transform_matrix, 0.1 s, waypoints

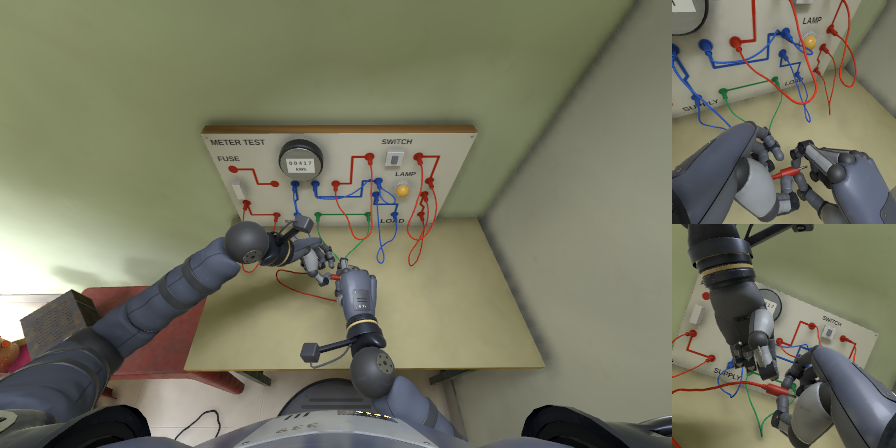R 392 -7 161, 65 27 -71, 76 -13 64, 2, tips 18 34 106, 19 56 108, 7 44 65, -10 43 57, -22 41 52. L 390 10 174, -37 -57 -73, -93 18 33, 11, tips 17 -29 107, 17 -66 108, 6 -43 74, -10 -40 66, -22 -40 59. Base. Head 0 52. Camera 126 0 694, 62 0 -78, 0 -100 0
right matrix: -0.077 0.757 0.648 0.392 0.955 -0.129 0.265 -0.007 0.285 0.640 -0.714 0.161; gripper: 0.002; thumb: 0.018 0.034 0.106; index: 0.019 0.056 0.108; middle: 0.007 0.044 0.065; ring: -0.010 0.043 0.057; little: -0.022 0.041 0.052
left matrix: 0.053 -0.928 -0.369 0.390 -0.802 0.181 -0.570 0.010 0.595 0.326 -0.734 0.174; gripper: 0.011; thumb: 0.017 -0.029 0.107; index: 0.017 -0.066 0.108; middle: 0.006 -0.043 0.074; ring: -0.010 -0.040 0.066; little: -0.022 -0.040 0.059
base: 0.000 0.000 0.000
head: 0.000 0.901

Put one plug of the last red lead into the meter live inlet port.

right matrix: -0.068 0.758 0.649 0.392 0.955 -0.140 0.263 -0.006 0.290 0.637 -0.714 0.161; gripper: 0.000; thumb: 0.018 0.037 0.105; index: 0.020 0.052 0.105; ring: -0.010 0.043 0.056
left matrix: 0.055 -0.928 -0.369 0.388 -0.788 0.187 -0.587 0.009 0.614 0.323 -0.721 0.167; gripper: 0.010; thumb: 0.017 -0.030 0.107; index: 0.017 -0.062 0.108; little: -0.021 -0.040 0.059
head: -0.001 0.901
